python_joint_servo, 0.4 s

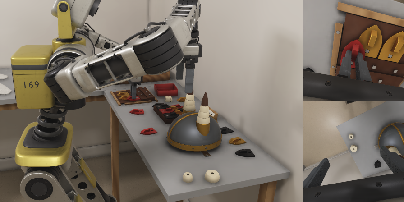R joints 120 40 -94 107 -63 98 -111, 377 -143 334, 0 0 -100, 0 100 0, 110. L joints 97 97 -122 92 88 -65 7, 287 555 28, 0 0 -100, -19 98 0, 11. Torso joints 397. Base. Camera 146 -1084 651, 13 92 -37, 99 -13 2
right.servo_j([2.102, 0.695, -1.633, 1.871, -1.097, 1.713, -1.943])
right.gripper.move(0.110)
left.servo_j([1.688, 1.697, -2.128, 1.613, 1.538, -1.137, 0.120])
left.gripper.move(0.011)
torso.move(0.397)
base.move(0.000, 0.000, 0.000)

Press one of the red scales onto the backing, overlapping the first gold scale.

right.servo_j([2.106, 0.694, -1.631, 1.868, -1.093, 1.718, -1.945])
left.servo_j([1.685, 1.697, -2.115, 1.617, 1.543, -1.163, 0.122])
left.gripper.move(0.036)
torso.move(0.395)
